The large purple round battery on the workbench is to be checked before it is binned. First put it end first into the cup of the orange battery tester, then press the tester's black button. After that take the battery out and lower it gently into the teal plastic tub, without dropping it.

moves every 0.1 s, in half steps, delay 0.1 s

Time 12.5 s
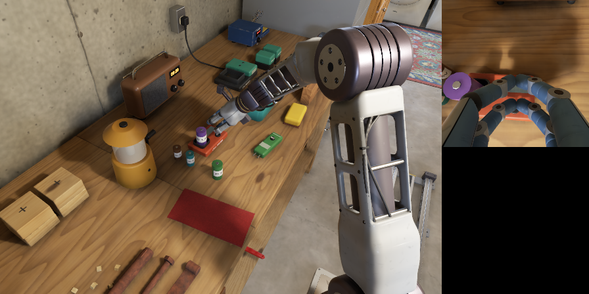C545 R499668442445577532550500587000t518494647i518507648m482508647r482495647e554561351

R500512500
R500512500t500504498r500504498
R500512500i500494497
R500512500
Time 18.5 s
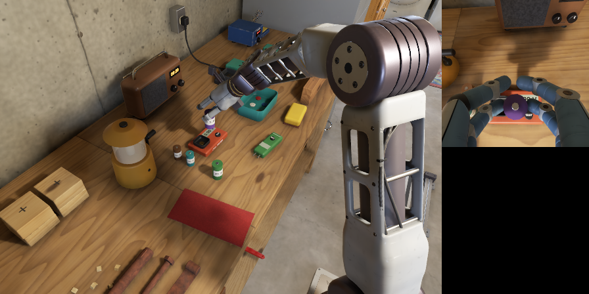C545 R494649440445575536556501583006t518487644i518509642m482522646r482478646e554554339

R571502577500518500500
R573502577500518500500
R573502577503520499500
R571500577503520499500
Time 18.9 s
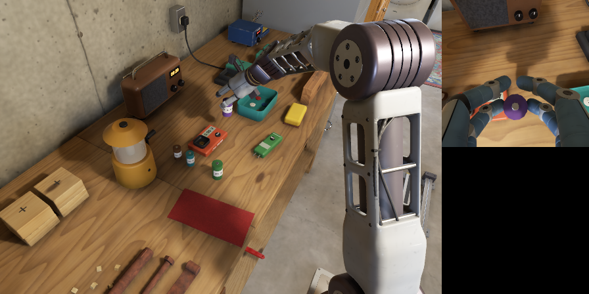C545 R509649456450575543566501575006t518487644i518509642m482522646r482478646e558558347

R571502577500520500500
R572502575500520500500
R572502575500518500500
R570502574500516500500
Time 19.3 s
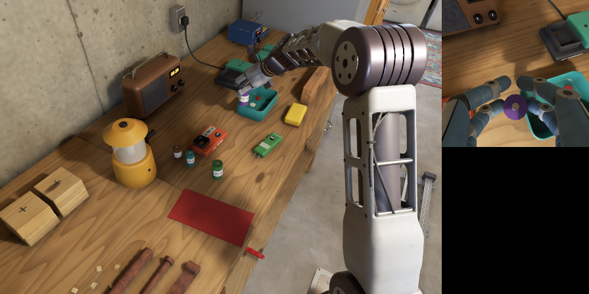C545 R524649472457575549576501565006t518487644i518509642m482522646r482478646e562563355

R566510568501512498500
R554516558503508499500
R538520542
R521520524500502500500
